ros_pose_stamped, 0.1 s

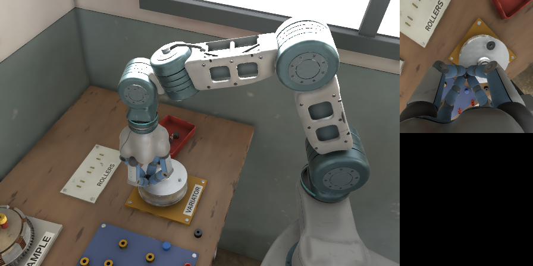R 485 26 102, 0 0 -100, -99 -13 0, 12, tips 0 -15 156, 15 0 156, 0 16 157, -16 0 156. Camera 130 449 764, 34 -64 -69, -86 -52 5
pose: {position: {x: 0.4854, y: 0.0263, z: 0.1018}, orientation: {x: 0.751, y: -0.660, z: -0.002, w: 0.001}}
gripper: {position: 0.0122}
thumb: {thumb_x: 0.0000, thumb_y: -0.0155, thumb_z: 0.1560}
index: {index_x: 0.0155, index_y: 0.0000, index_z: 0.1564}
middle: {middle_x: 0.0000, middle_y: 0.0157, middle_z: 0.1565}
ring: {ring_x: -0.0156, ring_y: 0.0000, ring_z: 0.1564}

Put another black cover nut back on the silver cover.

pose: {position: {x: 0.4854, y: 0.0263, z: 0.0997}, orientation: {x: 0.755, y: -0.656, z: -0.001, w: 0.002}}
gripper: {position: 0.0004}
thumb: {thumb_x: 0.0000, thumb_y: -0.0036, thumb_z: 0.1498}
index: {index_x: -0.0046, index_y: 0.0000, index_z: 0.1449}
middle: {middle_x: 0.0000, middle_y: -0.0043, middle_z: 0.1449}
ring: {ring_x: 0.0044, ring_y: 0.0000, ring_z: 0.1448}
